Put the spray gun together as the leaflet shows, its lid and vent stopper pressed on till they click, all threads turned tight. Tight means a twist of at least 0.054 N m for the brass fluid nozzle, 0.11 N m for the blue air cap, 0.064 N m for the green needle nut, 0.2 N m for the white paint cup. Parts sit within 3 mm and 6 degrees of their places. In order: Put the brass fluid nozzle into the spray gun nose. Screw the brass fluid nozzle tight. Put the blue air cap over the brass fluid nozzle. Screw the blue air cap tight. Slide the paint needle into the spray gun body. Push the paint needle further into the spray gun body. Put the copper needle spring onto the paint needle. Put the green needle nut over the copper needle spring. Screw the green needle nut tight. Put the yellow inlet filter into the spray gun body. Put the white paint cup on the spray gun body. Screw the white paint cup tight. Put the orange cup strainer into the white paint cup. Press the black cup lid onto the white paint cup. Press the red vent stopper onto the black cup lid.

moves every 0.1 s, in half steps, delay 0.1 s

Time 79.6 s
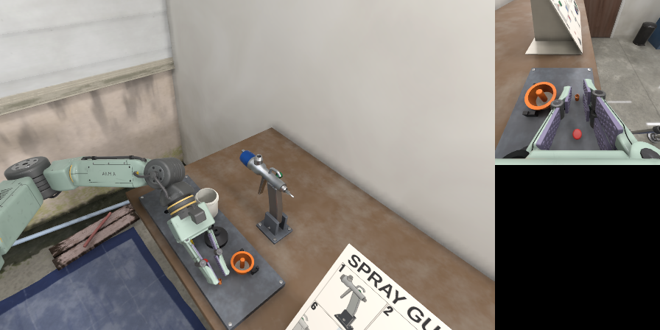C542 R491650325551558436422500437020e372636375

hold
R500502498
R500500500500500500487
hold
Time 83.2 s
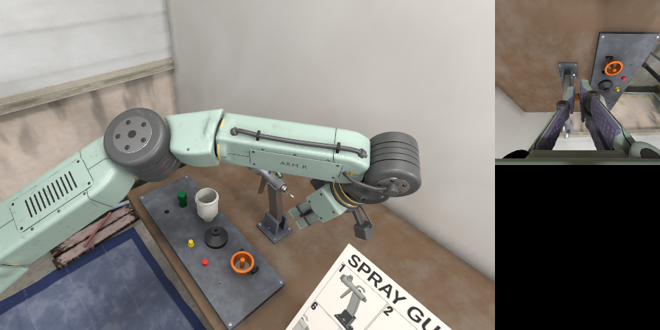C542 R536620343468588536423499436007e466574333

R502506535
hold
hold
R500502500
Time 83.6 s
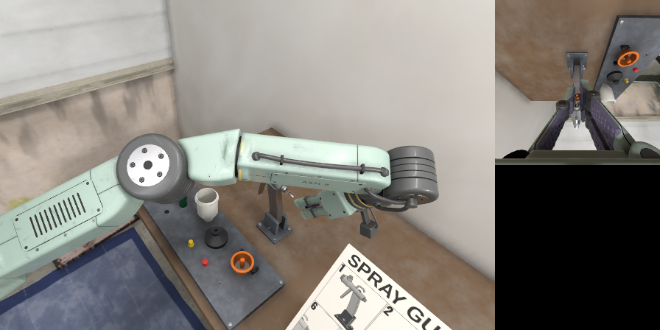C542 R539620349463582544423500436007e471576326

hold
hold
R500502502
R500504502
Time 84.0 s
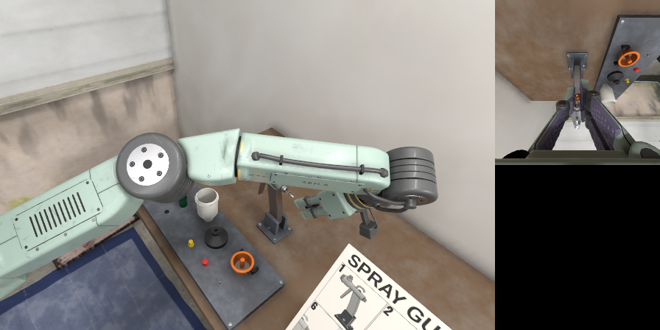C542 R539620349463582545423500436007e471576326

hold
hold
hold
R499498504
R497498508
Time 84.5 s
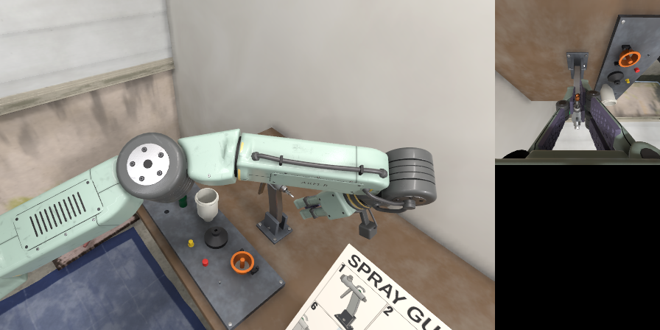C542 R539621349463582545423500437007e471576326

R494498509
R494500509
R492500509
R490500509502500502500
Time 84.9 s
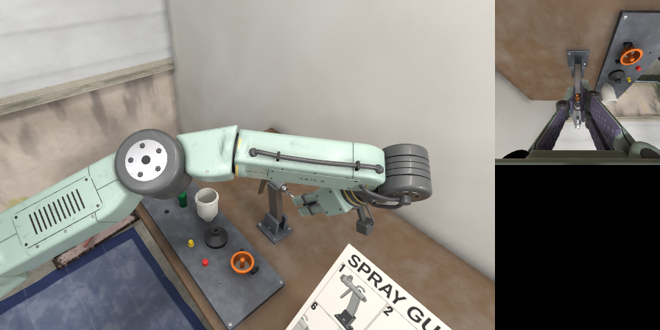C542 R538621351463582545423500436007e470576328

R490500511
R490500514
R487500520500498500500
R484500524
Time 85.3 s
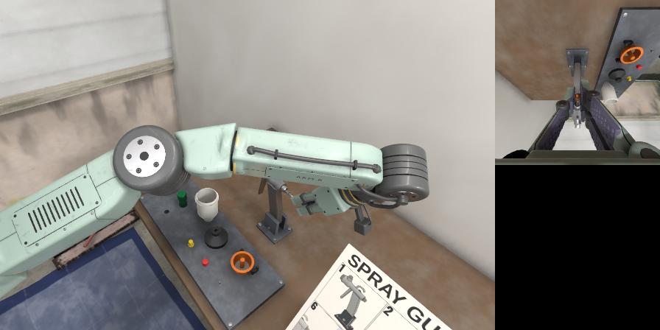C542 R537621351464582545422500437007e469575329

hold
hold
R498500502
hold
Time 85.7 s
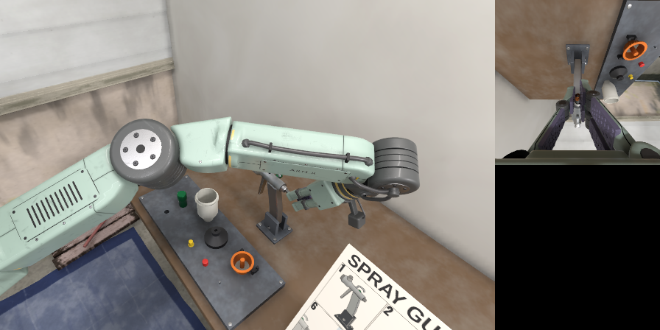C542 R535621354463581545423500436007e467574332

hold
R500500502500500500513
hold
R500500502
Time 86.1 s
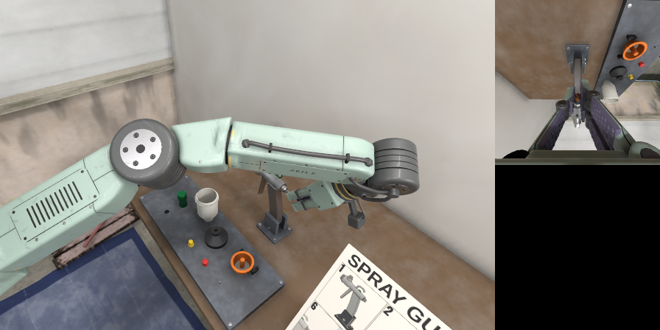C542 R535621355463581545423500436010e467574332

hold
R501496496
R507486485500500498500
R507474473499500496500
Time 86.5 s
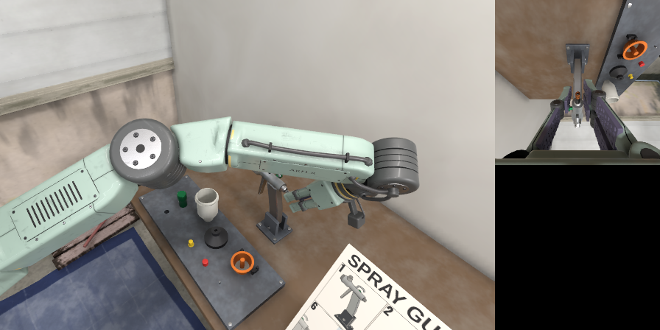C542 R535620354463581545423500436021e467574332

R479478480492500487500e461458530
R444488497485500477500e410434579
R419494511480498472521e380436604
R413498510477498468500e364462612
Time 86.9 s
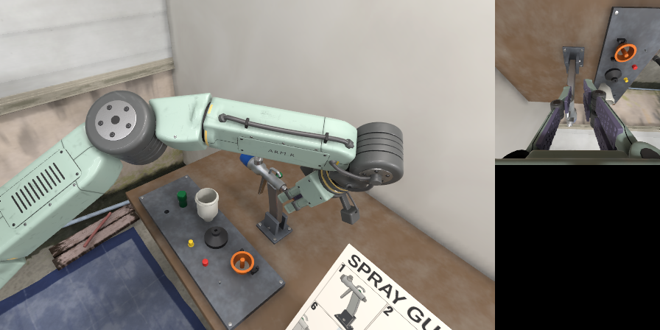C542 R528617351473588540423505436021e459567338

R411502510472496463500e349484615
R409502509466496458500e339520617
R407502511463496455500e330566620
R407502513461496453500e324598609
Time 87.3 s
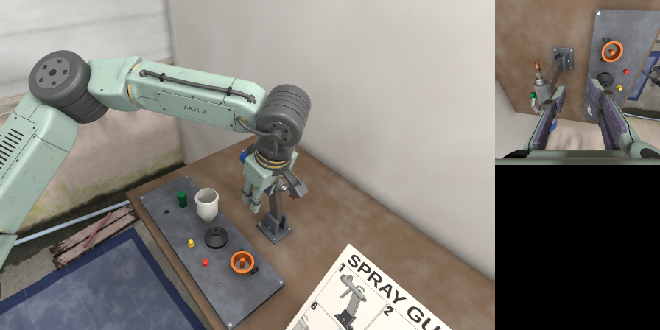C542 R510617353499598522427514433042e429563360

R408500515459494451500
R408502519455494450500
R411508526453496452500
R418516533453498454500
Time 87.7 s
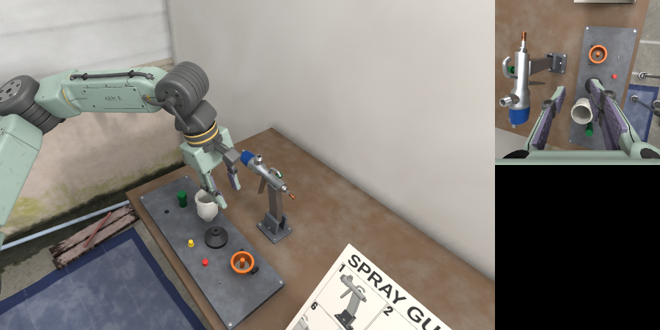C542 R491617356533594495435519427042e392583377

R425520536453498454500
R428526545453498454500e382674464
R430532553453500456500e407670446
R433540562452502458500
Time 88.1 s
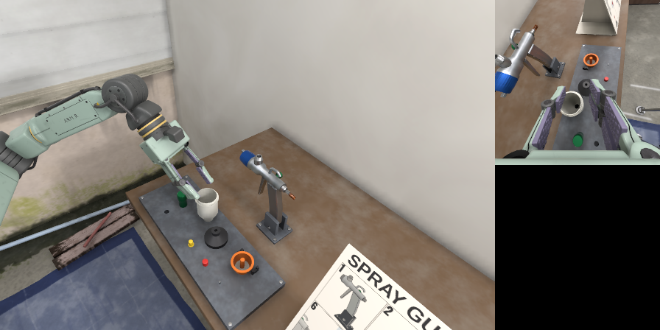C542 R476622364562572468442515420042e362617375

R432542568452502460500
R432548568454504462500e493644432
R436550567461504467500
R451548553469504477500
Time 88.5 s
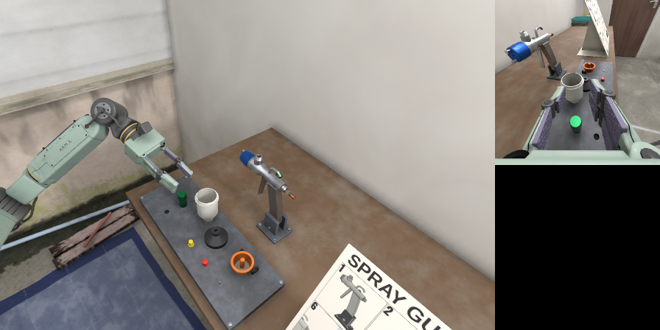C542 R461630378578536448443505418042e353650361

R468544535478504484500
R483534517487502492500
R495518507
hold
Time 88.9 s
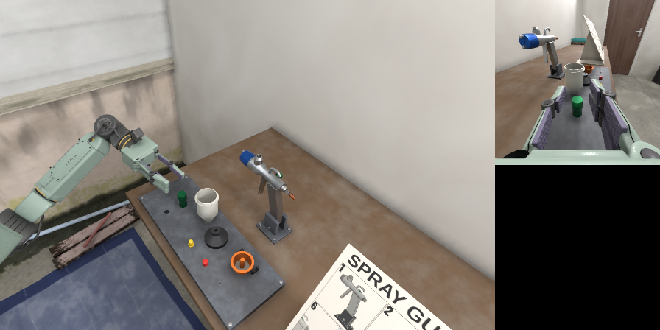C542 R455639384580520443442500418042e356662354

hold
hold
hold
hold
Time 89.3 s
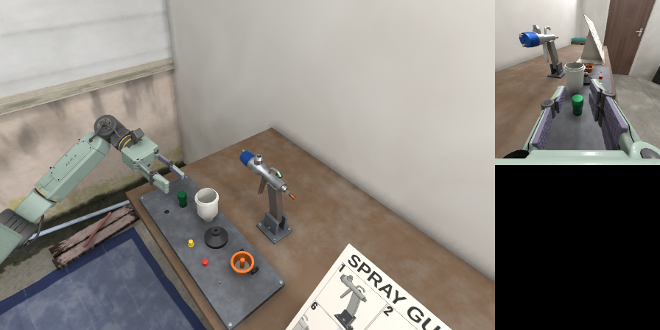C542 R455639384580521443442500418042e356663354

R500498500
hold
R500498500
hold
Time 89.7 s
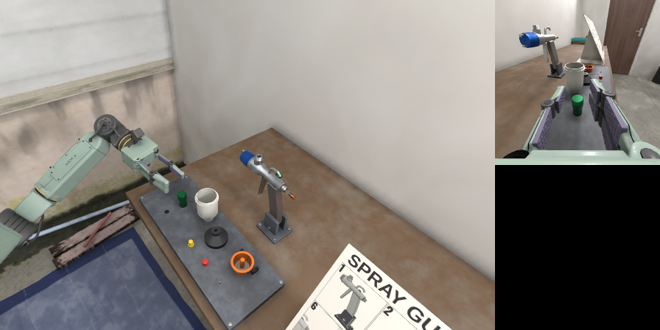C542 R455638384580521443442500418042e355662354

hold
hold
R514520490
R525540482
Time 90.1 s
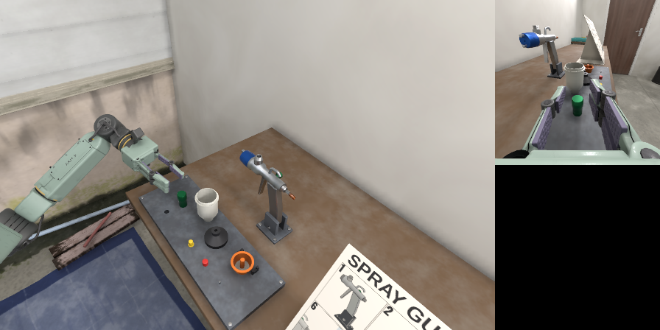C542 R455639384580521443442500418042e355662354

R528550478
R523544483
R514530488
R507518493
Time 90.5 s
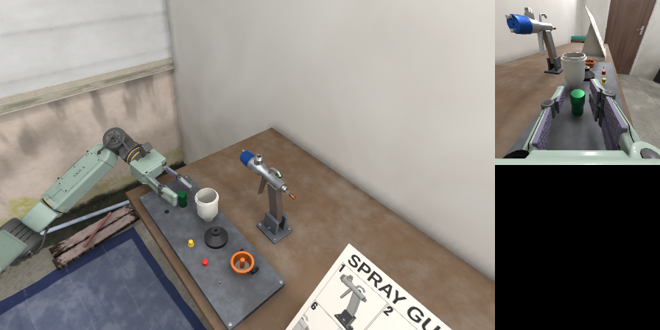C542 R461648380580520443442500418042e358668350

hold
R502502500
R500500500500502500476
hold
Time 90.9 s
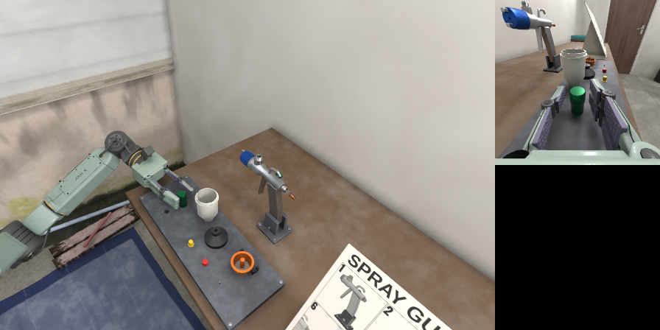C542 R461649380580521443442500419041e359669350

hold
hold
hold
hold
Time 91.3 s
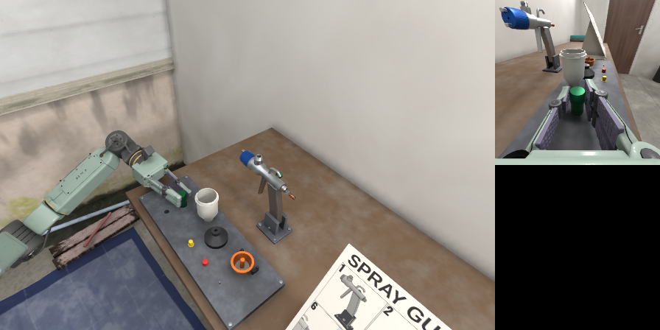C542 R461649380579521443441500419024e359669350

hold
R500500500500500500492
hold
R500494500
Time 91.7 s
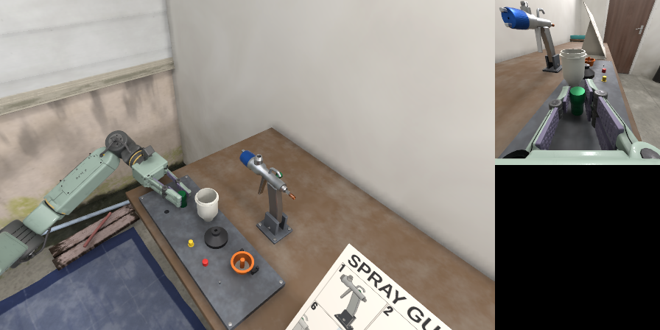C542 R461649380579521443441500419024e359669350

R500486500
R500476500e492486509
R500472500
R500482500
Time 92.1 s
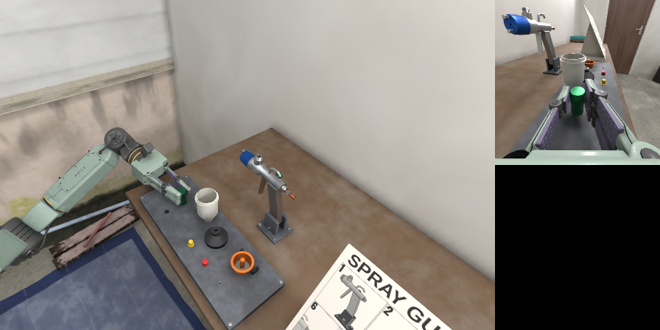C542 R461646380579521443441500419024e358668351

hold
hold
hold
hold
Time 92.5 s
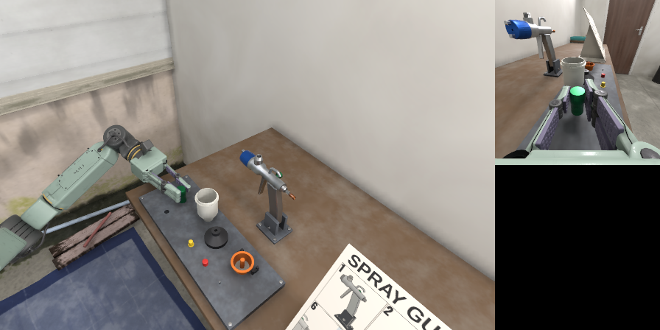C542 R461644380579521443441500419024e358666352

hold
hold
hold
hold
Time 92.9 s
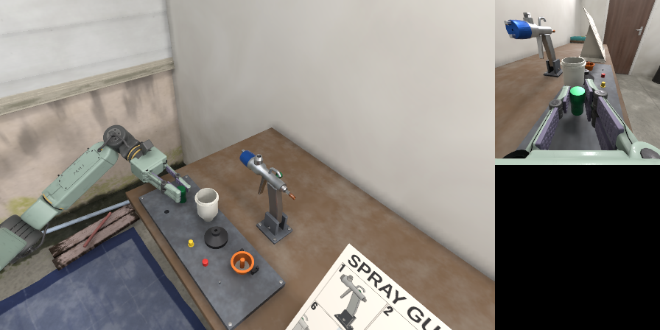C542 R461644380579521443441500419024e358666352

hold
R504474499506498501500
R513446496512494504500
R526418488521490508500
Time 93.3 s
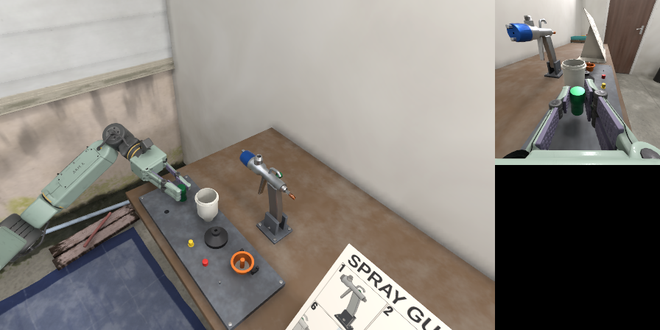C542 R462641380580522444442502418024e358666352

R537404482529488511500e488422549
R546398477534488514500e492398560
R551400476538486516500e502382563
R561410472542486517500e514372561
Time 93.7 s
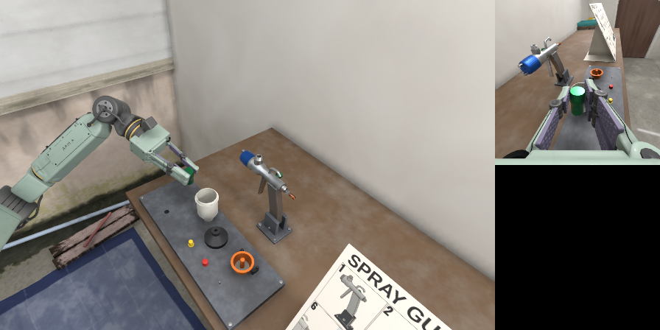C542 R470622376580541457448514416024e356650362

R573422465545486520500
R586442459547486522500
R594464457547488524500
R601484454546488528500e592342529
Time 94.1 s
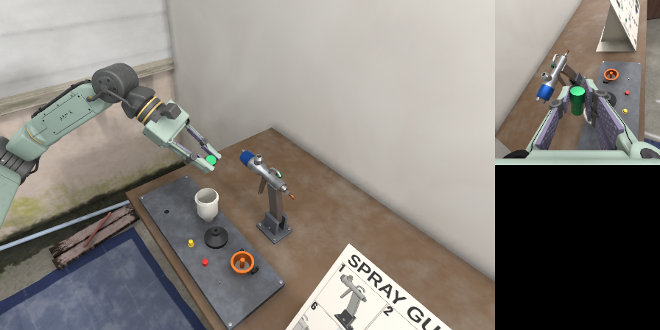C542 R486607369575564482452533419024e362621375

R603496452548490530500e615338513
R605502452547490532500e634348496
R605504452545492532500
R601506454542492531500e672414467
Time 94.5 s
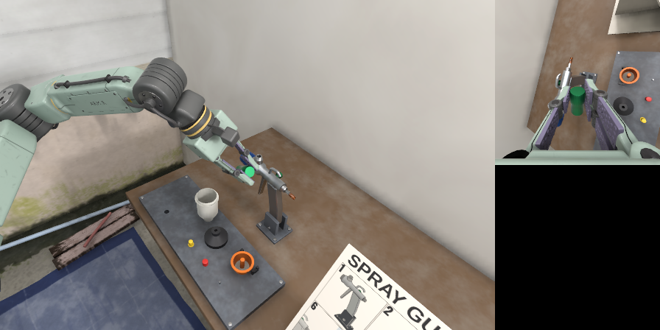C542 R508606359559580510448547429024e385588378

R599512453540492531500e687468462
R601526454535492532500e692504452
R597542455531494531500e672504437
R583554461526496527500e635498433
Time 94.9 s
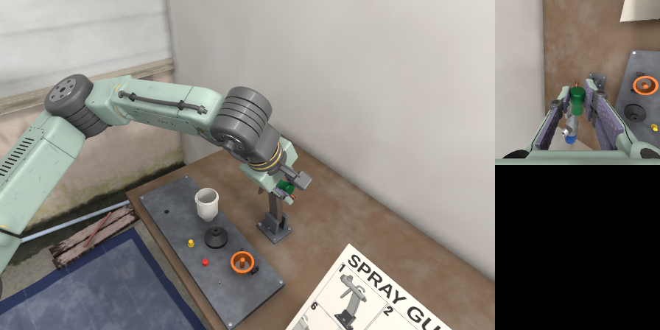C542 R529609349538586534440551439024e423578371

R565558472521496522500
R539552494516498515500
R512538512509498510500
R497522518
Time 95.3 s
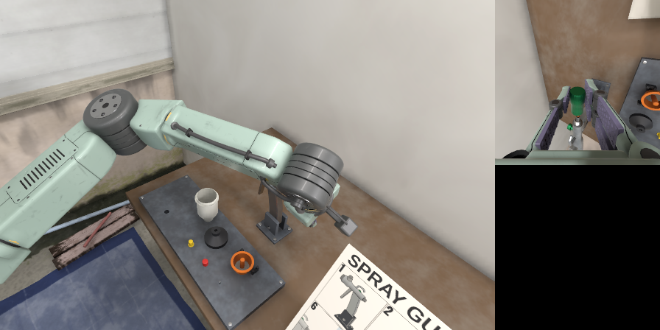C542 R541619345526584547434551445024e445578359

hold
hold
hold
hold
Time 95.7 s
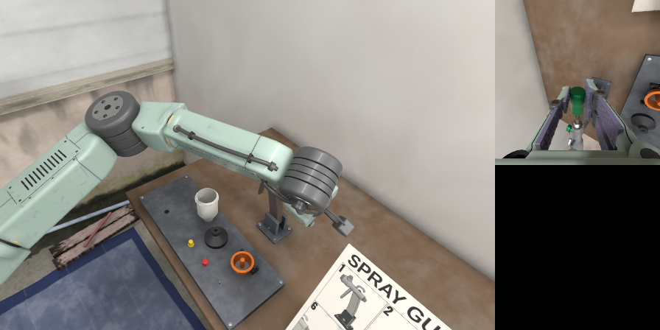C542 R540621347525585547433550445024e445579359

hold
hold
hold
hold
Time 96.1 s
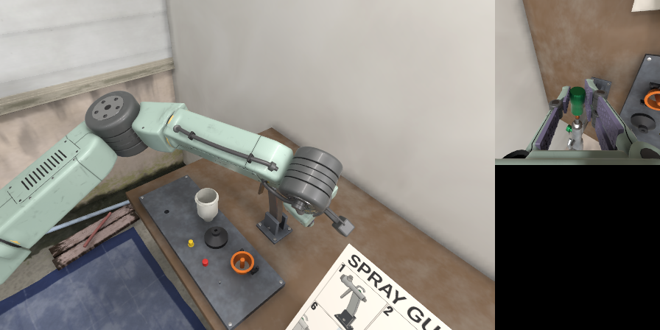C542 R540621347524585547433550445024e445579359

hold
hold
hold
hold
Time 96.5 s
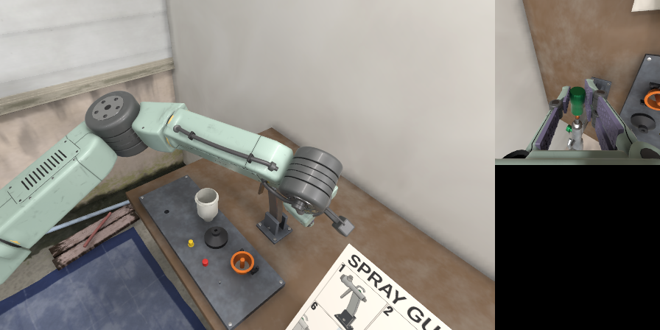C542 R540621347524585547433550445024e445579359

hold
hold
hold
R492502509
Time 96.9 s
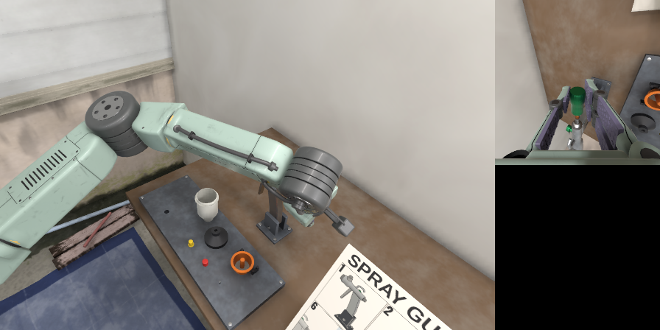C542 R540621347524585547433550445024e445579359

R487502518
R484502524
R482500523
R482500521e475494514
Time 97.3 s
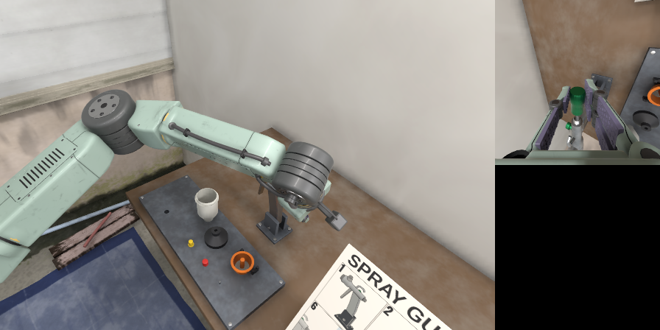C542 R537622350524585547433550445024e443580361

R482498521
R487498518
R490500513
R492502511
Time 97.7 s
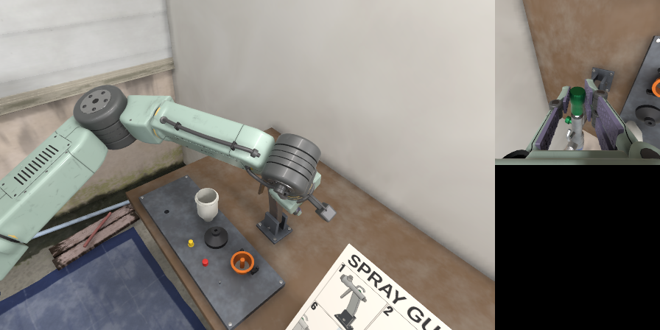C542 R534621354525585547433550445024e438579364

R492500509500500502500
R497500506492500513500
R497500506482500525500
R497500506477500531500
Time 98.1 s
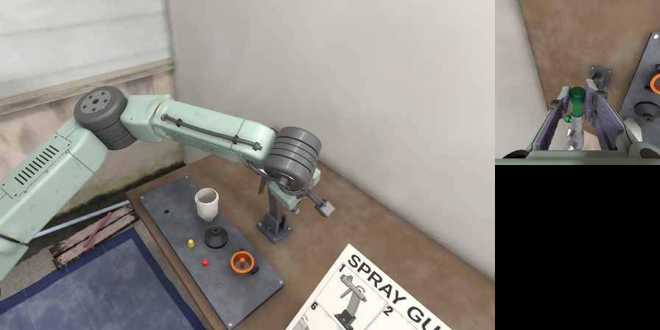C542 R533621355520588543431544443024e438580364

R497500506477500531500
R499500506477500531500e539506472
R499500504477500531500
R499500504477500531500
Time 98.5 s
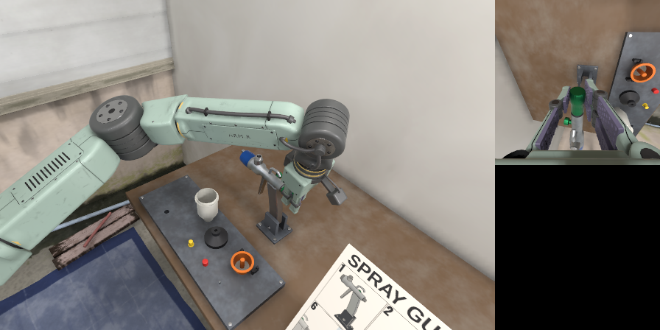C542 R534621355500596526424517437024e446582360

R500500502479500529500
R500500502487500518500
hold
hold
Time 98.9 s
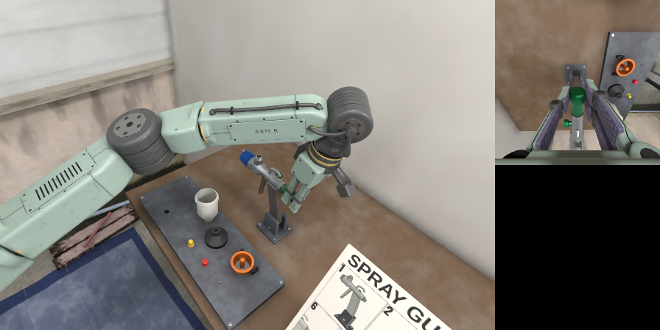C542 R534621356484598514423497436024e456584352

hold
R500500502500500502500
hold
hold
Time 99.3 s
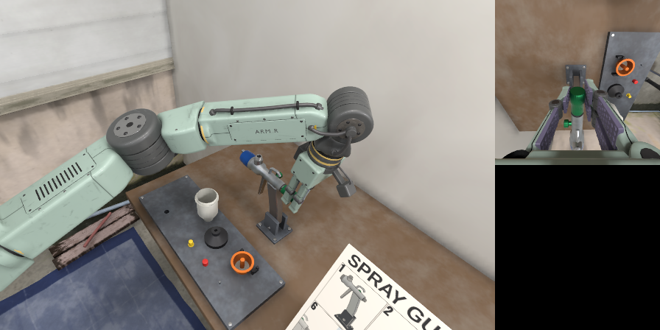C542 R534621356484598514423496436024e456584352

R500500502500500500510
R500500502500500500509
hold
hold
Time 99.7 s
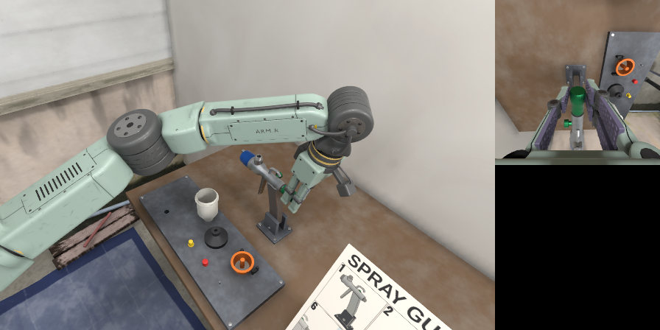C542 R534621356484598514423496436031e456584352

R500500498502500498500
R498498500503502484500
R496494501503502470500e439494553
R493492503504502464500
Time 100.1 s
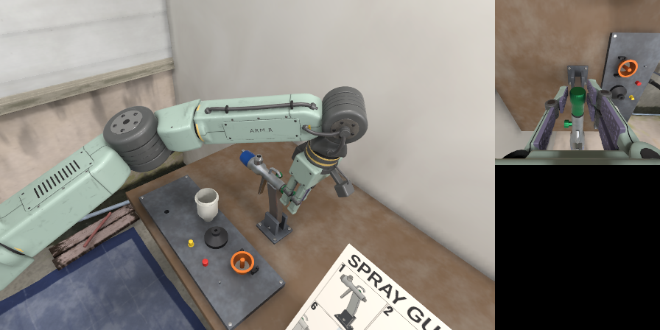C542 R534621356491598515423503437033e454584354

R494494501504502462500
R493496503504504464500e425504551
R491496503504504466500
R488494498502502478500
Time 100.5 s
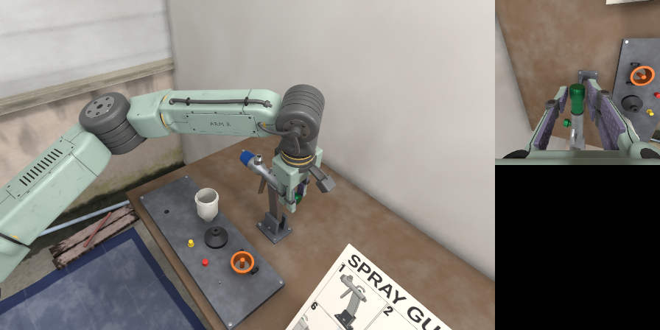C542 R532620356517597519425525439033e439583365

R487500492
R496518497
R506538503
R509550506
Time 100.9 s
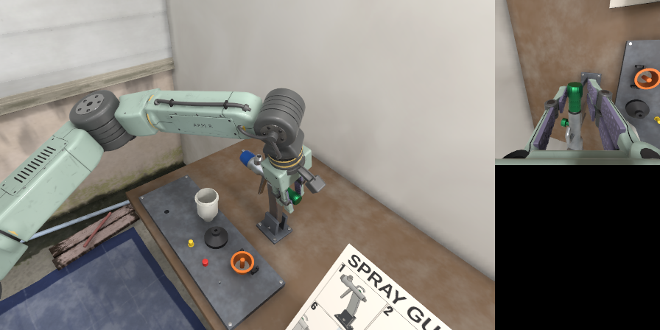C542 R531621356525595520427532439034e432585369

R511550506500502502500
R514530510e511508498
R518506513
R511476508
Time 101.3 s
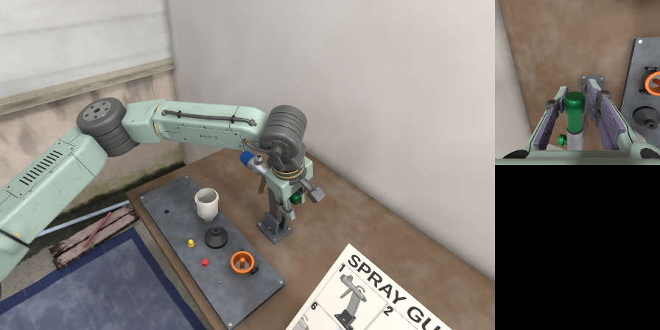C542 R534629358524595520426531440033e433589370

R496460497
R489448492
R489450492
R486472490
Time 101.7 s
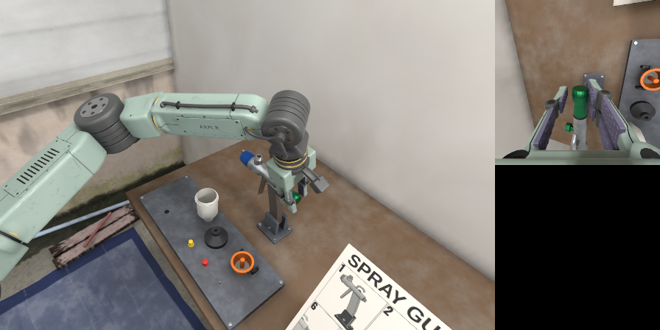C542 R533621357524595519426531440034e434586369

R482498485
R489524492e489504506
R504540503
R509550508
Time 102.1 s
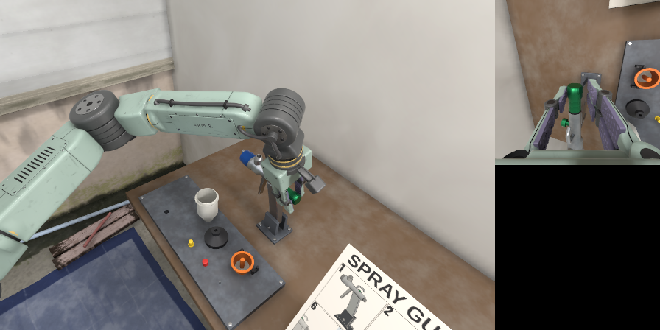C542 R531621356525595520427532440034e432585369

R511550508
R514530510
R518504513
R511478508
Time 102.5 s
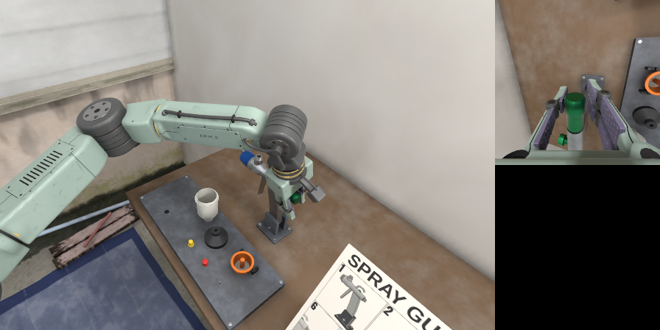C542 R534628358524595520426531440033e433589370

R498460498e499476494
R491450492e493470495
R487448492e493470495
R486472490
